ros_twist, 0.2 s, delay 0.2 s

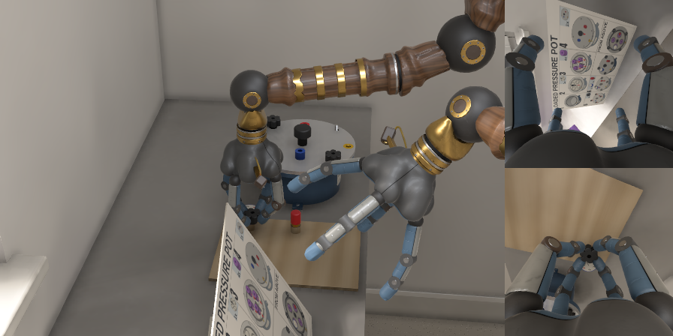R 656 -239 82, 1 0 -100, 73 -68 1, 28, tips 0 -24 178, 26 -1 178, 0 24 178, -25 1 179. L 556 150 291, 64 -9 -76, -54 -76 -36, 195, tips 0 110 179, 110 0 179, 0 -110 179, -110 0 179. Base. Camera 810 1204 1078, -9 -85 -52, -99 12 -2

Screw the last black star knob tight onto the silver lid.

right_twist: {linear: {x: -0.129, y: -0.152, z: 0.098}, angular: {x: 0.01, y: 0.00, z: 1.54}}
right_gripper: {position: 0.013}
right_thumb: {thumb_x: 0.000, thumb_y: 0.000, thumb_z: 0.000}
right_index: {index_x: 0.000, index_y: 0.000, index_z: 0.000}
right_middle: {middle_x: 0.000, middle_y: 0.000, middle_z: 0.000}
right_ring: {ring_x: 0.000, ring_y: 0.000, ring_z: 0.000}
left_twist: {linear: {x: -0.002, y: -0.002, z: 0.001}, angular: {x: 0.00, y: 0.00, z: 0.00}}
left_gripper: {position: 0.195}
left_thumb: {thumb_x: 0.000, thumb_y: 0.000, thumb_z: 0.000}
left_index: {index_x: 0.000, index_y: 0.000, index_z: 0.000}
left_middle: {middle_x: 0.000, middle_y: 0.000, middle_z: 0.000}
left_ring: {ring_x: 0.000, ring_y: 0.000, ring_z: 0.000}
cmd_vel: {linear: {x: 0.000, y: 0.000}, angular: {z: 0.00}}
